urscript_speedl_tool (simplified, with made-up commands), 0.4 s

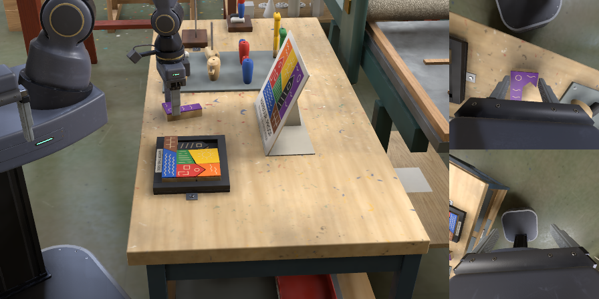R -375 515 804, 0 100 0, -79 0 -61, 110. L -131 711 1297, 0 100 0, -31 0 95, 61. Base. Camera 743, 0 55 84, 100 0 0

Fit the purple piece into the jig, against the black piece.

right: speedl(in_tool([0.000, 0.000, 0.000, 0.00, 0.00, 0.00]), a=5)
right: rq_move(0)
left: speedl(in_tool([-0.007, -0.033, -0.094, 0.00, 0.00, -0.35]), a=5)
left: rq_move(144)
set_base([0.000, 0.000, 0.000])
